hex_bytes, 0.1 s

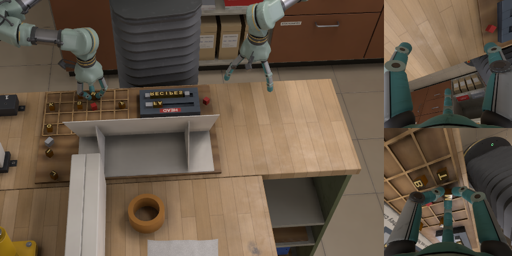R -304 1330 1193, 0 100 0, 69 0 72, 18, tips 0 -16 148, 15 9 147, -15 9 147. L 224 1224 1195, 0 100 0, -98 0 -19, 142, tips 0 82 147, 71 -41 147, -71 -41 147. Base. Camera 2214, 2 78 62, 100 -2 0

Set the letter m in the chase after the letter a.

800800800800800800FCF8008177F37DC7E87E98297F17EA800800800800800800000800800800800800800800800800800800800
